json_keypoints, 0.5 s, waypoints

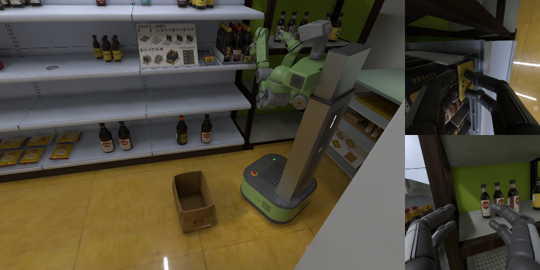R 450 -327 1155, 77 -61 17, -60 -79 -11, 64, tips 18 -40 146, 18 40 147, -18 41 146, -18 -40 147. L 604 -164 946, 50 -22 -84, -73 41 -54, 0, tips 19 -8 138, 18 -22 148, -18 -21 148, -18 -7 135. Base. Camera -497 1189 1489, 61 -51 -60, -62 -78 3
{"right": {"points": [357.2, -253.4, 1135.1, 475.1, -293.9, 1160.1, 424.3, -360.3, 1150.4], "thumb": [18.4, -39.8, 146.4], "index": [18.4, 40.3, 146.7], "middle": [-18.4, 40.6, 146.3], "ring": [-18.4, -40.1, 146.6]}, "left": {"points": [544.7, -138.1, 1046.8, 597.2, -160.1, 940.7, 611.8, -168.3, 951.6], "thumb": [18.5, -7.9, 137.9], "index": [18.4, -22.1, 147.6], "middle": [-18.4, -21.5, 147.6], "ring": [-18.4, -6.9, 134.6]}, "base": [0.0, 0.0, 0.000]}

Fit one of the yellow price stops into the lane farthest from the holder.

{"right": {"points": [357.2, -253.7, 1135.0, 475.2, -294.2, 1160.0, 424.3, -360.7, 1150.4], "thumb": [18.4, -39.9, 146.4], "index": [18.4, 40.4, 146.8], "middle": [-18.4, 40.3, 146.2], "ring": [-18.4, -39.8, 146.6]}, "left": {"points": [545.3, -137.5, 1044.6, 597.5, -159.6, 938.3, 612.4, -168.0, 949.3], "thumb": [18.5, -10.6, 136.2], "index": [18.4, -14.8, 145.4], "middle": [-18.4, -14.9, 145.2], "ring": [-18.4, -9.2, 133.7]}}
